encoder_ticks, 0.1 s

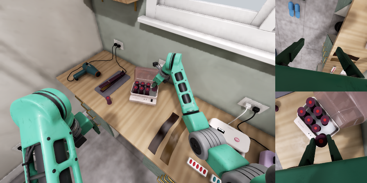R joints 37 1 47 66 151 121 105, 487 -543 144, 34 0 -94, 0 -100 0, 33. L joints -29 11 89 13 119 149 149, 475 -31 272, 0 0 -100, 0 -100 0, 104. Torso joints 313. Camera 247 -59 730, 39 -49 -78, -78 -62 0
2471,2059,2579,2804,3763,3421,3242,33,1714,2176,3062,2192,3406,3739,3740,104,313

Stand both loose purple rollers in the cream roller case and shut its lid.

2471,2058,2571,2805,3770,3408,3248,24,1714,2176,3062,2192,3406,3739,3740,104,313
